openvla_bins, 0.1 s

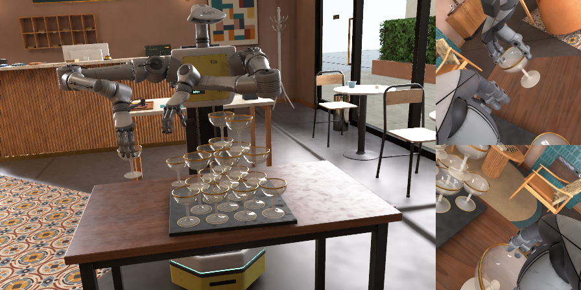R -335 18 1471, 6 96 28, 22 26 -94, 81, tips 11 7 135, 26 104 137, 7 104 136, -12 103 131. L -181 -75 1599, 6 96 27, 51 -26 82, 103, tips 9 9 133, 25 -111 135, 6 -111 135, -11 -111 131. Base. Camera 609, -6 -96 -27

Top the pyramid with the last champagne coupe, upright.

142 120 118 128 128 128 163 128 128 128 128 128 128 128 128 128 128 128 128 128 144 134 128 130 128 255 128 128 128 128 128 128 128 128 128 128 128 128 128 128 128
